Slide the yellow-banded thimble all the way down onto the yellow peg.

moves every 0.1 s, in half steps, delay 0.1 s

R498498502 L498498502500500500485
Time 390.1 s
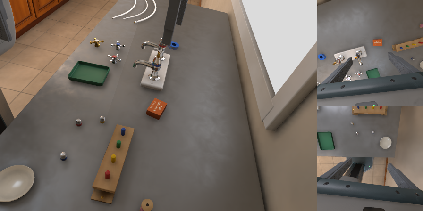C545 R422565336500600500472500404128e412518255 L519567395500600500472500404128e484512472

L482508491
L461522474500500500486
L435540450
L413552433500500500485
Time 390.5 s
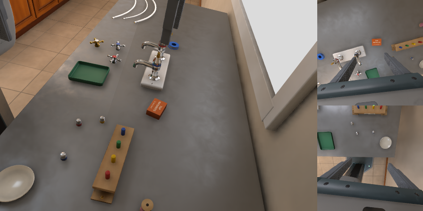C545 R422565336500600500472500404128e412517255 L517568394500600500472500404099e484513471

L400564425e510506456
L394572420500500500486e511506449
L394580422e513510443
L396588424498500500485e515518437
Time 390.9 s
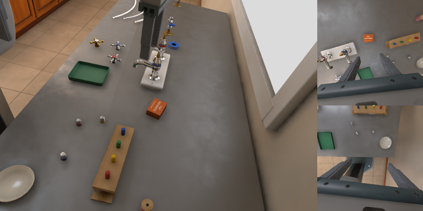C545 R422565336500600500472500404128e412518255 L502579382501600501472501404070e485513466

L402596429498500502500e518524435
R498500500 L407602433498500502485
L417610439
L425620446
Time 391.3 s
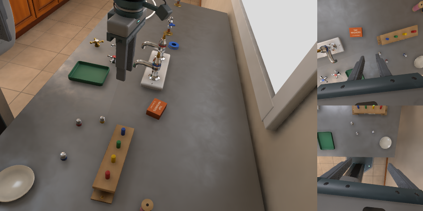C545 R422565336500600500472500404128e412518255 L487593370501600501472501404040e487516456

L436628455
L446636463e522566435
L457628474
R498498504 L471610482
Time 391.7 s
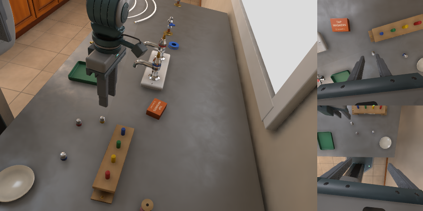C545 R422565336500600500472500404128e412518255 L478614363500600501472501404040e491524445

L482576491
L490542495
hold
hold
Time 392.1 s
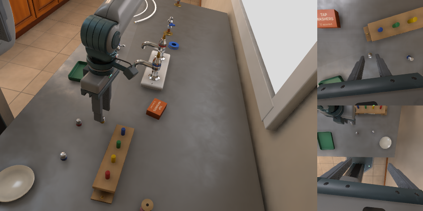C545 R422565336500600500472500404128e412518255 L475626361500600500472500404040e493531440

L498500502
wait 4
L498496504
hold
hold
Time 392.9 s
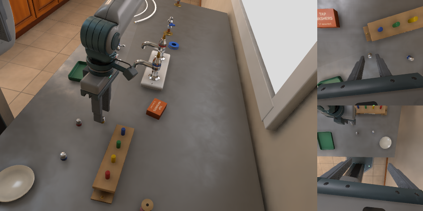C545 R422565336500600500472500404128e412518255 L475626361500600500472500404040e493532440

hold
L498500502
L500514502
L500528502
L500536502
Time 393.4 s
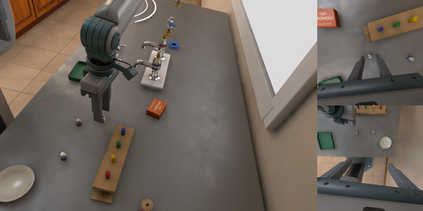C545 R422565336500600500472500404128e412518255 L475627361500600500472500404040e493532440

L498534502
L498524502
L498514502
hold
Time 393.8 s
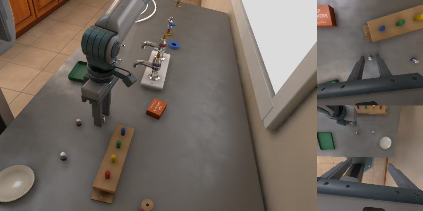C545 R422565336500600500472500404128e412518255 L475632361500600500472500404040e494536439

hold
hold
L500500502500500500470
hold
hold
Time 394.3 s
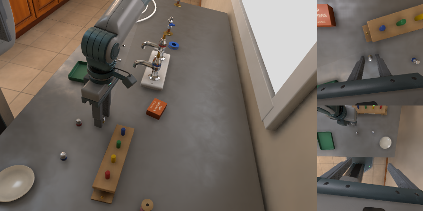C545 R422565336500600500472500404128e412518255 L475633361500600500472500404026e494536439

L498498502
L498490502
L498476500500500500493
L500450496e492470500
L503424490e488454501
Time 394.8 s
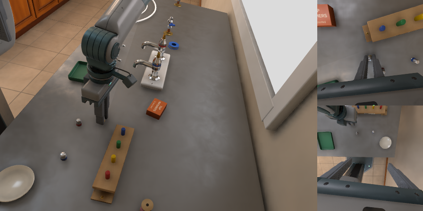C545 R422565336500600500472500404128e412518255 L475632361500600500472500404016e494536439

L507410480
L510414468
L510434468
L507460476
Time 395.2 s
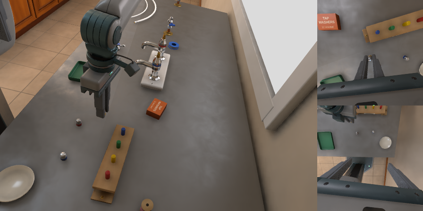C545 R422565336500600500472500404128e412518255 L476620358500600500472500404016e492529438

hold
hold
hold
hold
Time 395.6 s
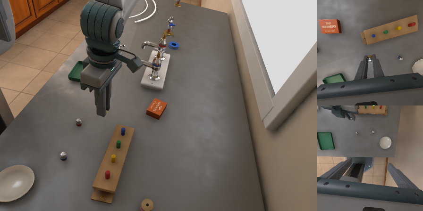C545 R422565336500600500472500404128e412518255 L477615355500600500472500404016e491527436

hold
L509488474500500504500
L519478445502500506500
L533472410503500510500
L540474384503500510500
